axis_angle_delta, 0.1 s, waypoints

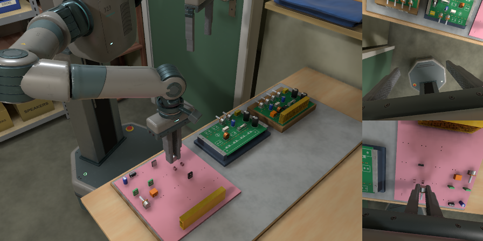R 565 -374 72, 0 0 -100, -38 -93 0, 16. L 472 -2 264, 0 0 -100, 0 -100 0, 128. Base. Camera 909 -940 753, -37 67 -64, 88 47 -2

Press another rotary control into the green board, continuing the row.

right position: 1.3 6.4 2.9; rotation: -0.22 0.94 0.25 0.1; gripper: 0.0
left position: 0.0 0.0 0.0; rotation: -0.87 -0.49 0.00 0.1
base: 0.1 0.0 0.0
